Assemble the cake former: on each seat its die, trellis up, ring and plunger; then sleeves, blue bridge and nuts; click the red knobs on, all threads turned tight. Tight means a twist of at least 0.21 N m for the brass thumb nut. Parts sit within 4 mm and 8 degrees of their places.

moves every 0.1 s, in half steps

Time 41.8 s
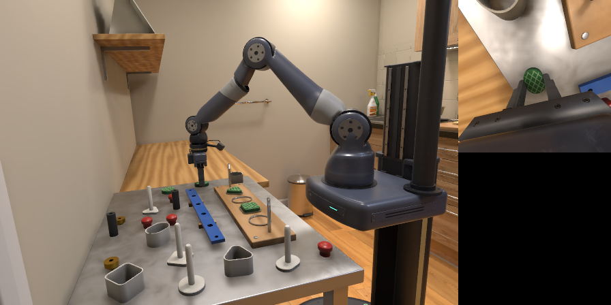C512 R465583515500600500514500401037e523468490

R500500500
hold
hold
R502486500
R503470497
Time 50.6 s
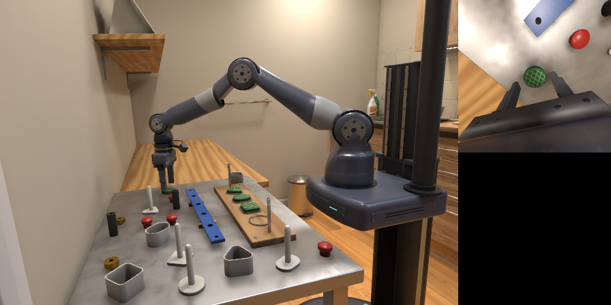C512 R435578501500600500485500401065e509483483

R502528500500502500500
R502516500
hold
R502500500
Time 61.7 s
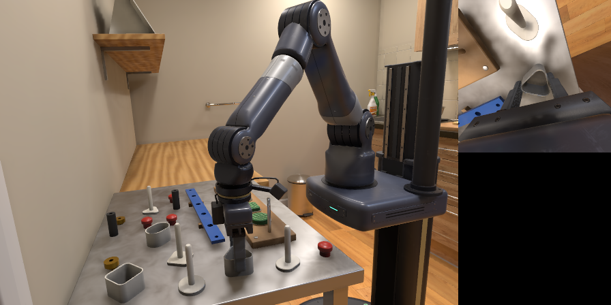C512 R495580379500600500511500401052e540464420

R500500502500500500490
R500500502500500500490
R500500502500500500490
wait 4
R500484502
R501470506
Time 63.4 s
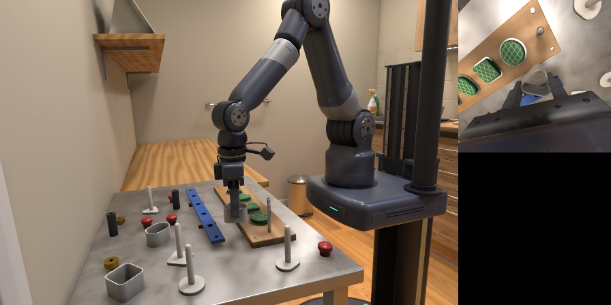C512 R496569417500600500496500400052e546450442

R501496623500514500500
R501496623500514500500
R501496623502512502500
R501496623502512502500
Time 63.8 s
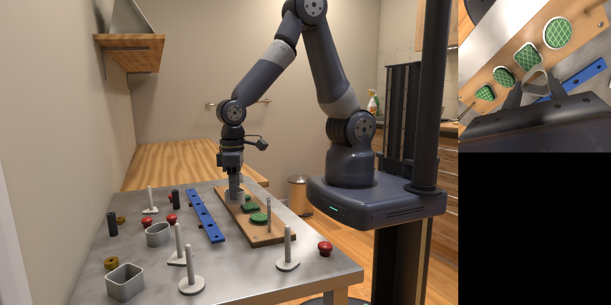C512 R496569444500600500486499401052e549446455

R500496621502514500500
R501496623502514500500
R501496616502512500500
R501498606502510500500
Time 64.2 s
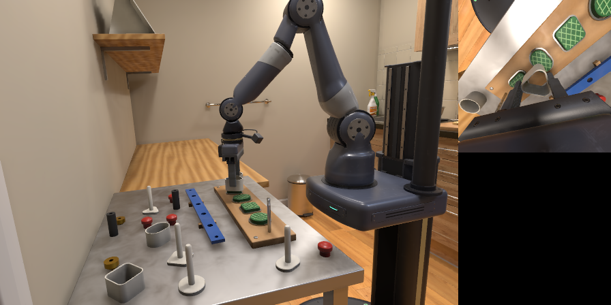C512 R497568469500600499477499403052e551444465

R500498584502508500500
R500498553502506500500
R500498527
hold
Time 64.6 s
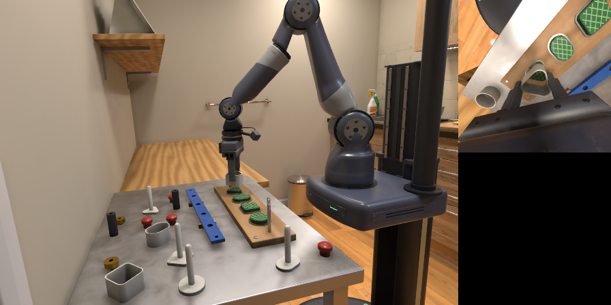C512 R497568479500600500473500404052e551445470

R500500500
hold
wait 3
R500500498
hold
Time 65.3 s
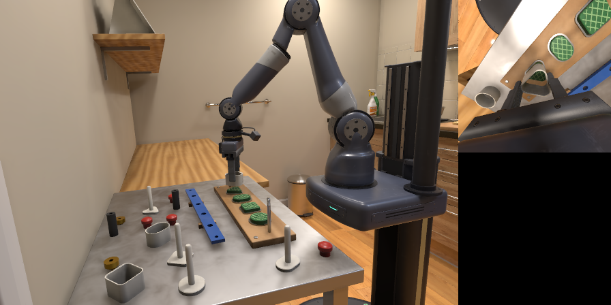C512 R497568479500600500473500404052e550445470

hold
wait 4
R500508500
R500518500
R502522500
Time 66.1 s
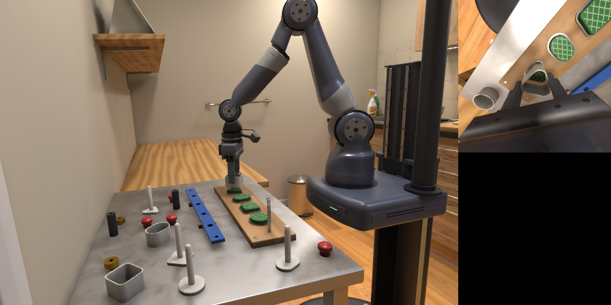C512 R497570479500600500473500404052e549445470

R502522500
R502520502
R500516502
R500508500
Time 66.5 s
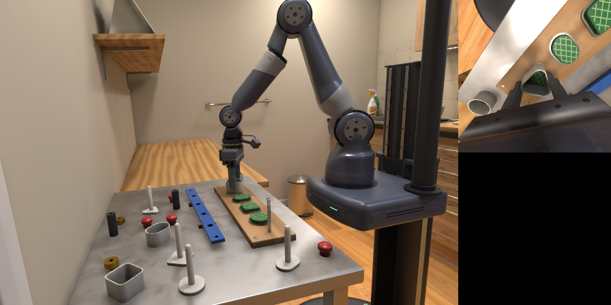C512 R497574479500600500473500404052e545447471

R500502500
hold
hold
R500500500500500500510
hold
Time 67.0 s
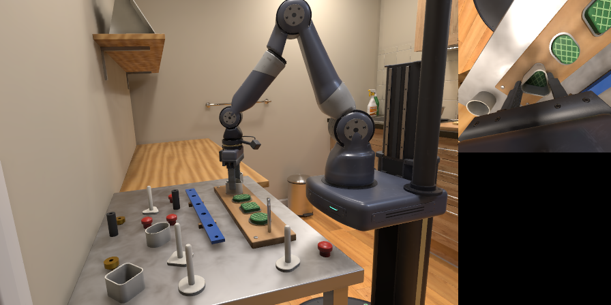C512 R497575479500600500473500404052e545447471

hold
hold
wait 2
R502484502
R502466502
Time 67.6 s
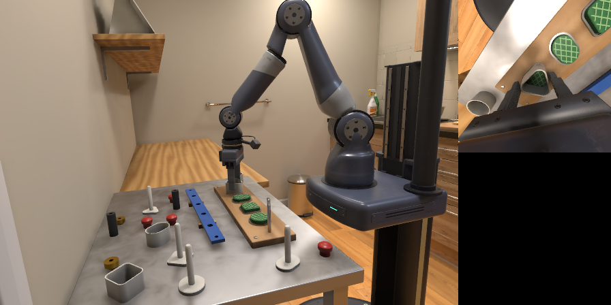C512 R497574479500600500473500404062e546447471

R500444502
R501426504
R503428522500502500500
R502440547500504500500
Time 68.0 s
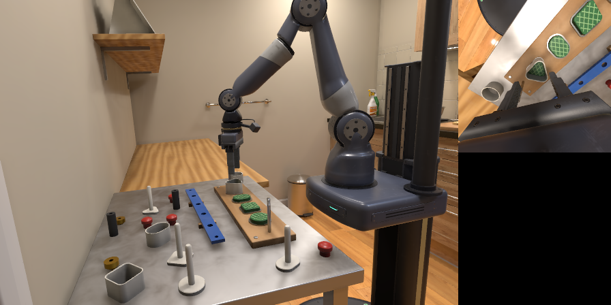C512 R497560480500600500473500404062e557442470

R503466579500506500500
R503486604500506500510
R504498618500508498500
R504504618500508500500
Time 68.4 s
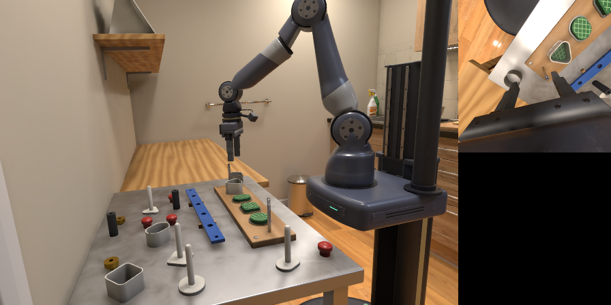C512 R498555501500600499468500405072e558442477

R504518602500506500500
R504532581502506500500
R501550551
R501562522
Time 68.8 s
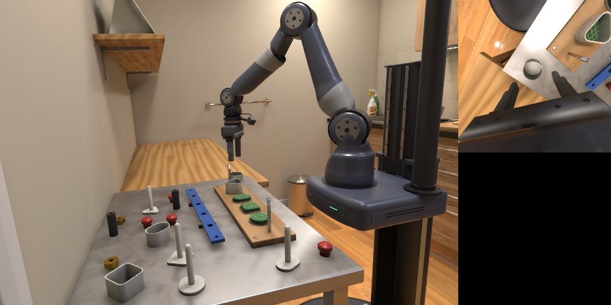C512 R499561519500600499464499407072e552446486

R501556506
R502536500
R500518500
hold
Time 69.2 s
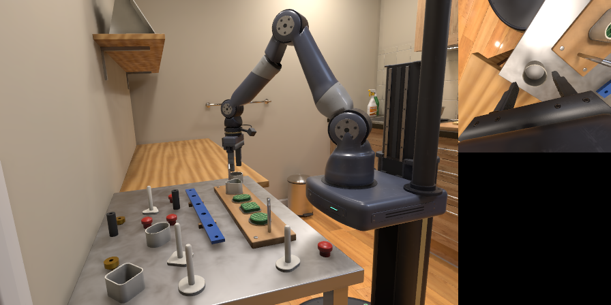C512 R499570519500600500464500407072e547450489

hold
R502498498
hold
hold
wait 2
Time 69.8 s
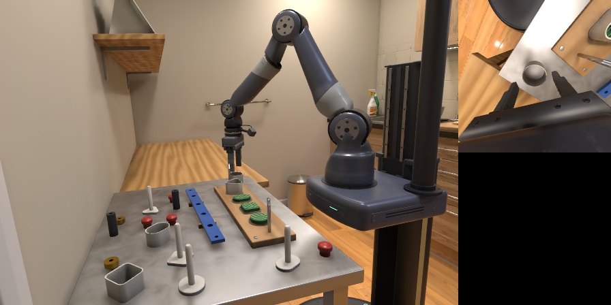C512 R499570519500600500464500407072e547450489

R500512500
R500526500
R500536500
R502540500
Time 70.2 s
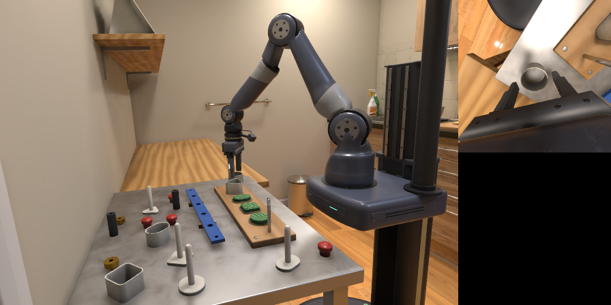C512 R499576519500600500464500407072e544452491

R502532500
R502520500
R500508500
hold
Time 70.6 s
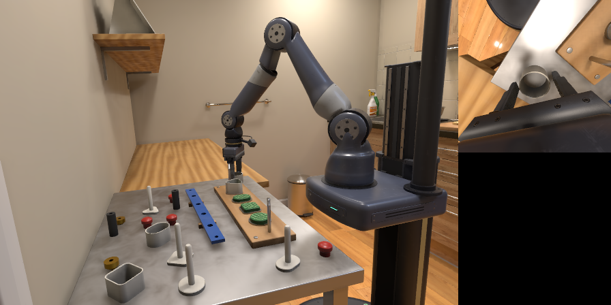C512 R499580519500600500464500407072e541454493

hold
R502498500500500500460
R502498500500500500460
R502500500500500500460
R500500500500500500460
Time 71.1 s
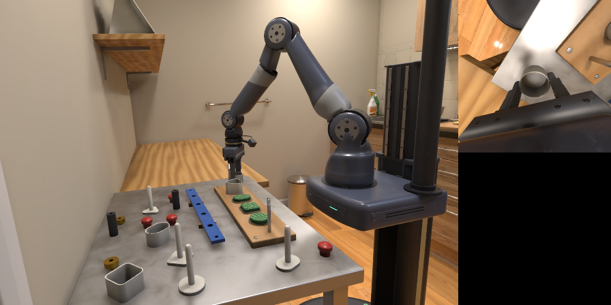C512 R499580519500600500464500407056e541454492

R500500500500500500490
R500500500500500500490
R502500500500500500490
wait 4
R500486500
R500468500
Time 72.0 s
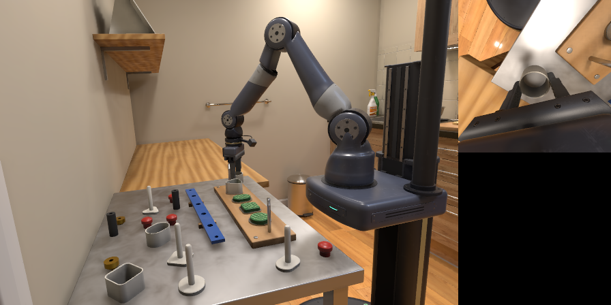C512 R499579519500600500464500407056e542453492

R500444500
R502424500
R502410500
R502406500
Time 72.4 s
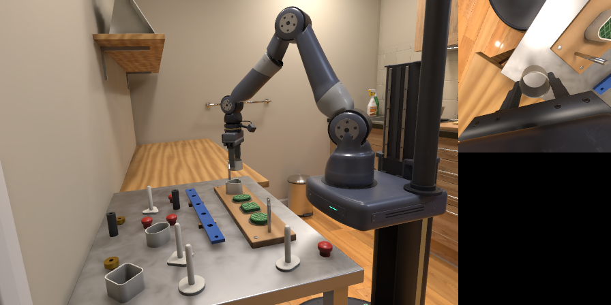C512 R499564519500600500464500407056e551447487

R500414492500498500500
R502424481500494500500
R507452456500488498500
R512480426500482498500
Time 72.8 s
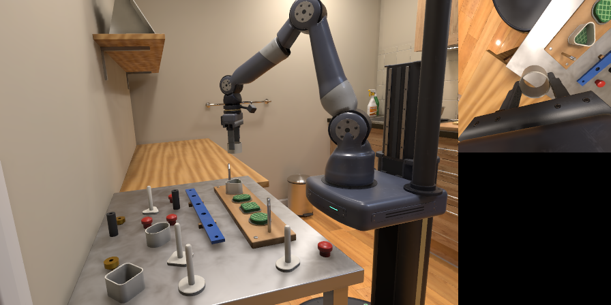C512 R499548515500600500469500405056e560442480

R513504403500478500500
R515516392498474500500
R518522385498472500500
R517524384498472500500
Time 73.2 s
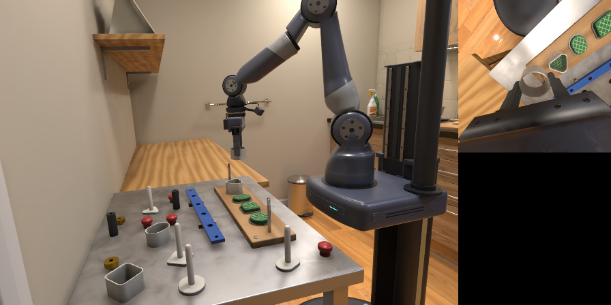C512 R502550495501600500485500401056e565440472

R517524384498472500500
R516524386498472500500
R516524386498472500500
R516524386498472500500
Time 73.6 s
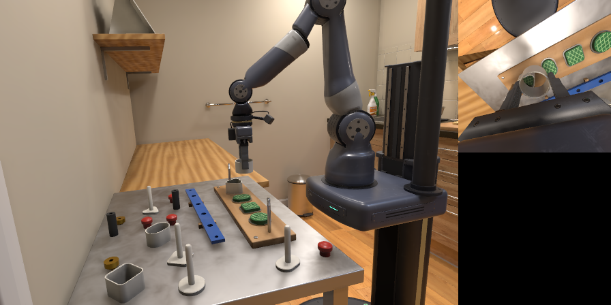C512 R505555470500600501506501400056e566439465

R516524386498472500500
R516522386498472500500
R518524385498472498500
R516524386498472498500
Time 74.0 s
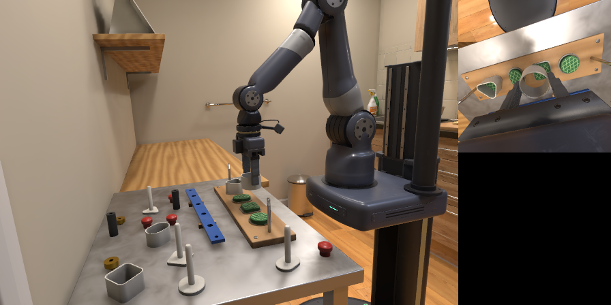C512 R509561442500600501529501404056e563440458

R514526395498474500500
R511526412498480500500
R509524441498486500500
R505518466498492500500
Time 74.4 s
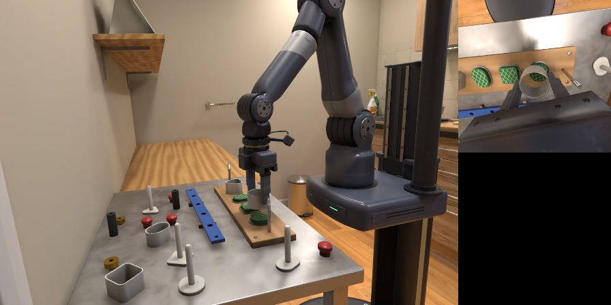C512 R511567423500600501544501410056e558443449

R501510485
hold
hold
hold
hold
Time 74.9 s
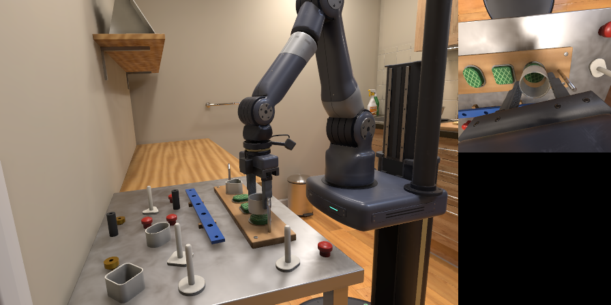C512 R511568421500600500545500411056e557444447

hold
R499498504
hold
hold
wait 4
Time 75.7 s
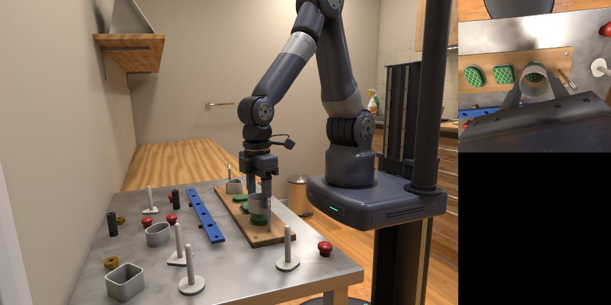C512 R511568421500600500545500411056e557444448

R500510500
R502520500
R502522500
R500520502
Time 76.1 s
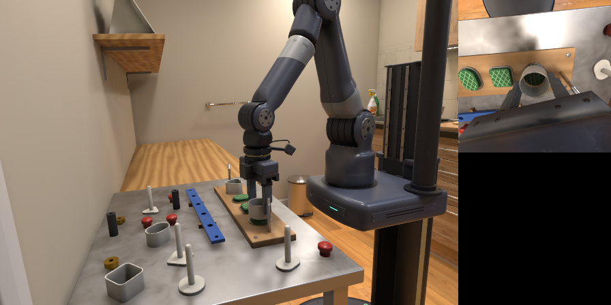C512 R511572421500600500545500411056e555445446

R500518502
R500518502
R500510502
hold
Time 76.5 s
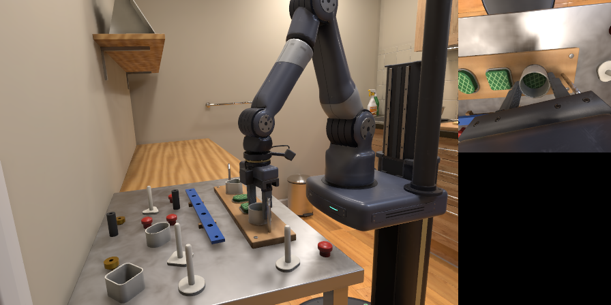C512 R511575421500600500545500411056e552446445

hold
R500500502500500500510
hold
hold
hold
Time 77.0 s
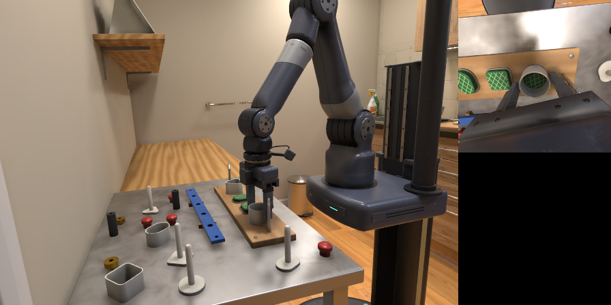C512 R511575421500600500545500411066e552446445

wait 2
R500484500
R500466500
R500440502
R500420502
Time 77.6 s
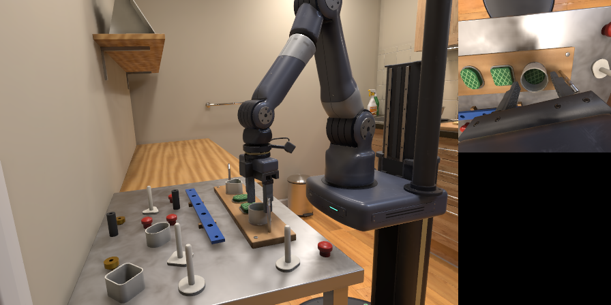C512 R511568421500600500545500411066e557444448

R498408498500498500500
R490416492
R468442474500492500500
R445472455498488502503
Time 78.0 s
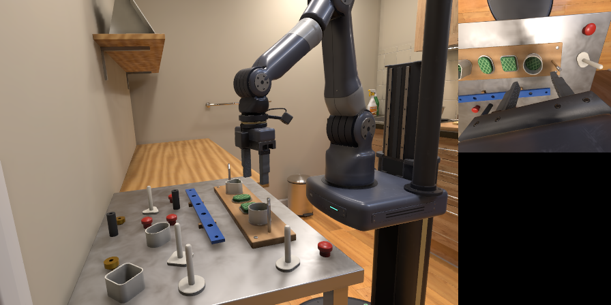C512 R508551418500600500548500412066e565440452

R425502437498484502500
R412518427497480503500
R405526423497478505500
R407524424497480505500
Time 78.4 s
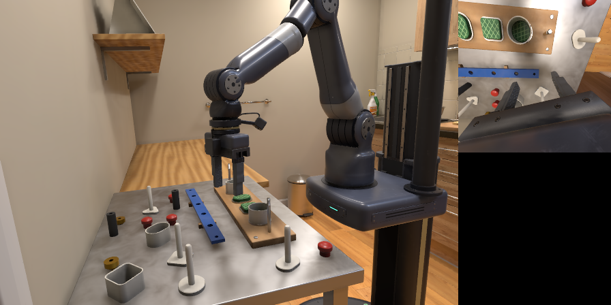C512 R489553403498600498560500420069e550448442

R405524423495480505500
R407524424495478505500
R405526421495478505500
R407526422495478505500
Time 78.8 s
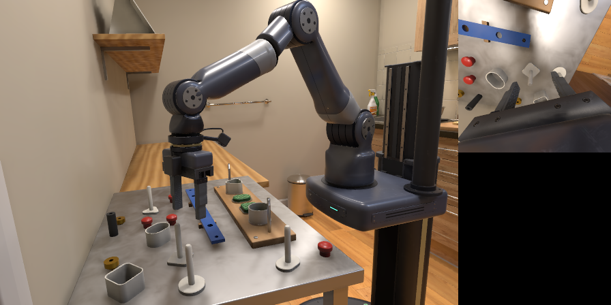C512 R468558387496600495572500430069e534462430

R405526423495478505500
R409524424495480505500
R419530432495482503500
R435534447497484503500
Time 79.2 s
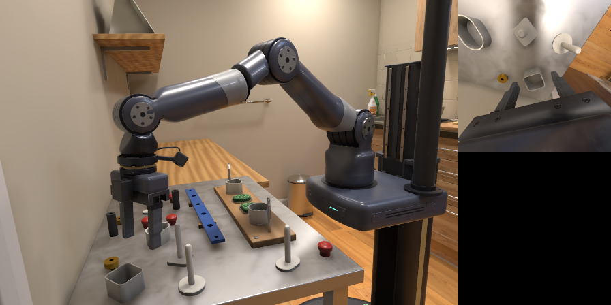C512 R448564370495600492581500442069e520485420

R461532470497490503500
R483524487
R493512497
hold
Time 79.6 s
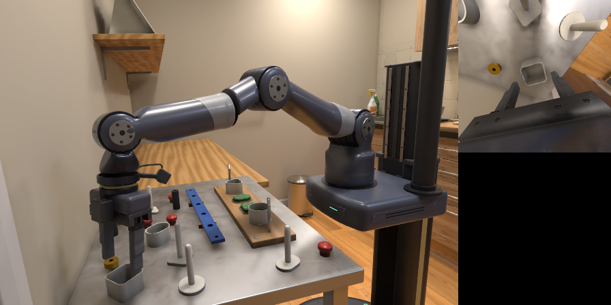C512 R443570366494599490584500446069e516497417

hold
hold
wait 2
R503498503
hold
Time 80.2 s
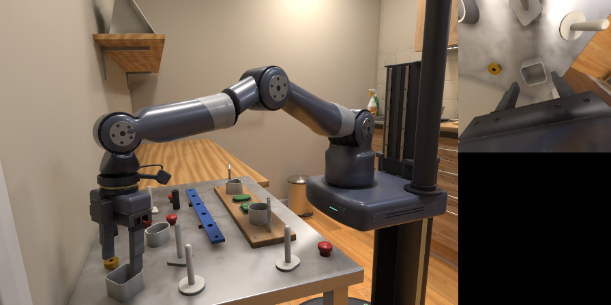C512 R443570366494599490584500446069e516496417

hold
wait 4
R500508502
R500522502
R500534502
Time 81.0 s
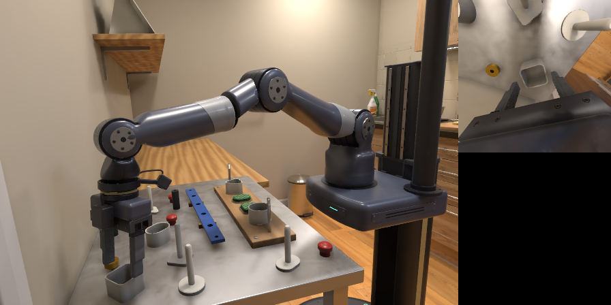C512 R442573366494599490584500446069e516497417

R501538504500502502500
R503530503
R502518502
R500508502
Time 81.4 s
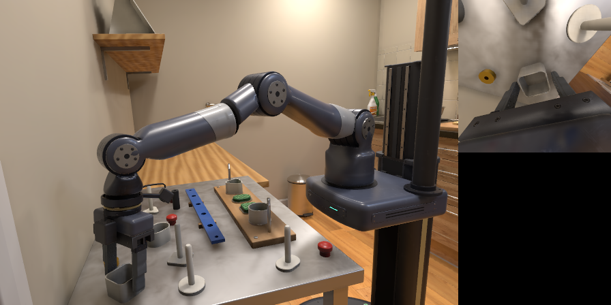C512 R443579366493599491583501445069e515499416

hold
hold
R502498502500500500460
R502498502500500500460
R500498502500500500460
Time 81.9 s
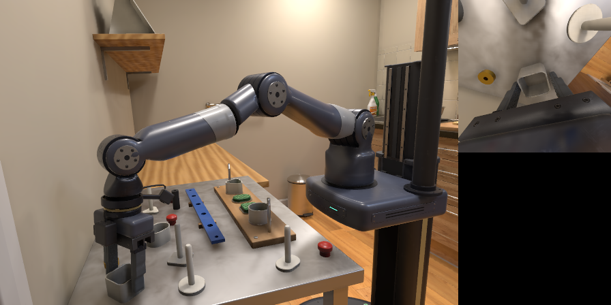C512 R443580366493599491583501445063e515500416

R501496504500500500460
R501498504498500500490
R500498502498500500490
R502498502500500500490
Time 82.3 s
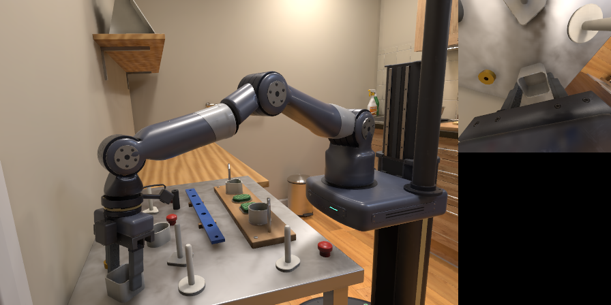C512 R442580366493599490583500445052e515499416

R502498502
hold
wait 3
R500482502
R500464502
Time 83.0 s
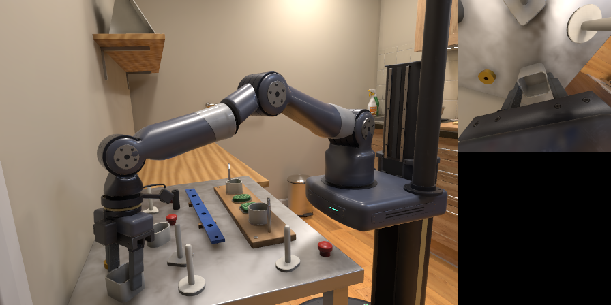C512 R443580366493599490583501445052e515499416

R501438504
R503418503
R505406505
R511414512500502500500
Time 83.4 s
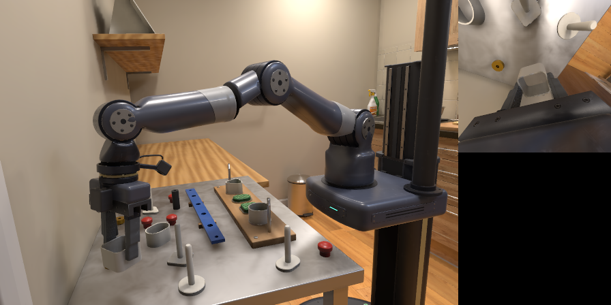C512 R443563366493599490583501445052e517493418

R526434533500508500500
R543460556500516498500
R562484574500522498500
R572498586500524500500
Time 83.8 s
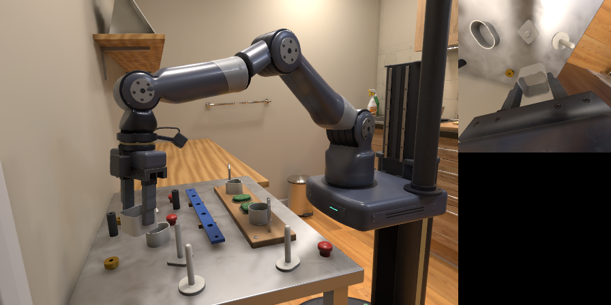C512 R451554377492599491577500436052e526474425

R578506595500526500500
R581508599502526498500
R581510599502526498500
R581510599500526500500
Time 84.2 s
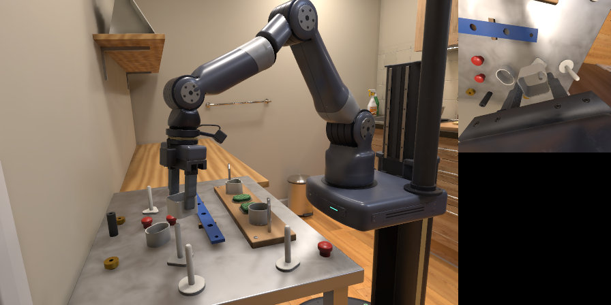C512 R466555394491599492565500424052e539456437

R581508599500526500500
R581508597502528498500
R581508597502528498500
R579510597502526500500
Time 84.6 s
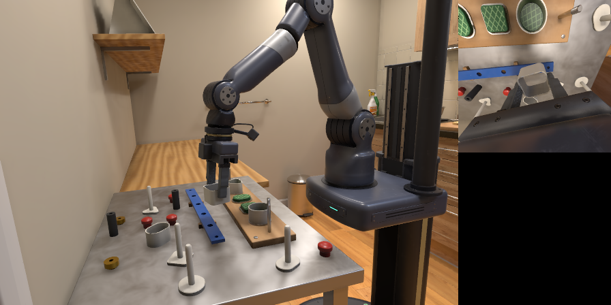C512 R486558417489599494546500411052e552446448

R578510593500526500500
R575512590500526498500
R562522576502520498500
R545534558502514500500
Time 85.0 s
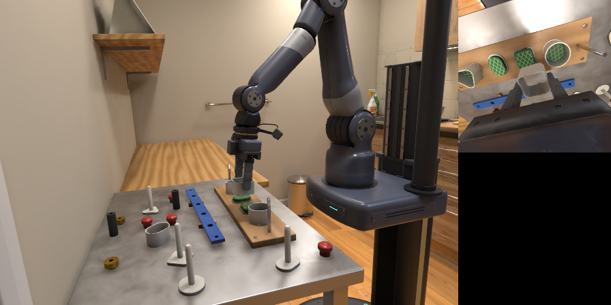C512 R502561436488599496529500404052e563441457

R525536531502508500500
R509530512500504500500
R503518503
hold
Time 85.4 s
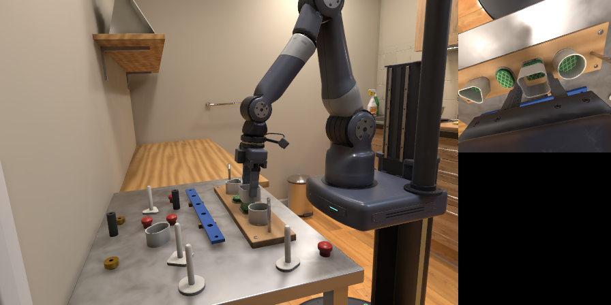C512 R506567440488599497525500403052e561441457

hold
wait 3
R498500500
hold
hold
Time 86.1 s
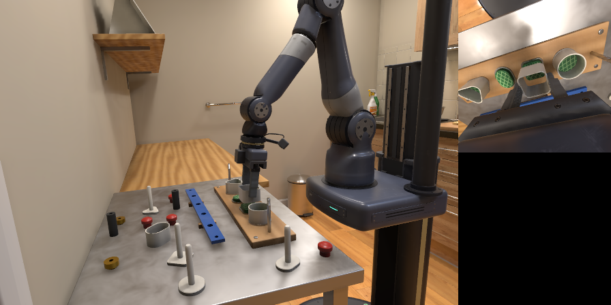C512 R506568440488599497525500403052e560441457

hold
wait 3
R500510500
R500520500
R500522502
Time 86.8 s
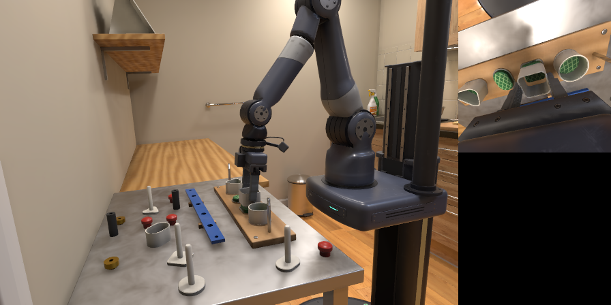C512 R506570440488599497525500403052e558442456

R500520502
R502520502
R500516500
R500510502
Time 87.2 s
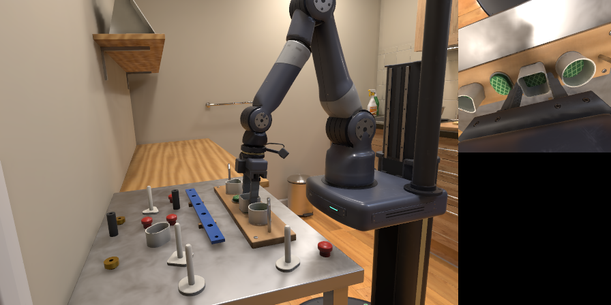C512 R506574440488599497525500403052e554444454

hold
R500500502500500500500
hold
R500500500500500500510
hold
